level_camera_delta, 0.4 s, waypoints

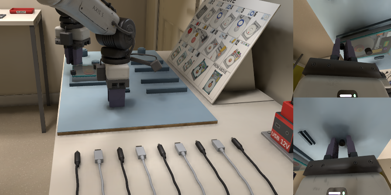R -68 323 725, 0 100 0, 21 0 -98, 26. L -222 288 949, 0 100 0, 95 0 -31, 15. Base. Camera 347, 1 40 92, 100 -3 0

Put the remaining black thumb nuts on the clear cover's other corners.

R500500500500500500474 L500502500500500500485 B500500500
